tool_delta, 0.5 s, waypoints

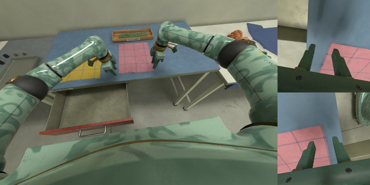R 102 463 465, -14 99 -1, 11 1 -99, 38. L -158 475 417, 20 97 13, -11 -11 99, 38. Base. Camera 1398, 0 88 47, 100 0 0

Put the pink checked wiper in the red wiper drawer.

R498471516501502500500 L474551516512497499500
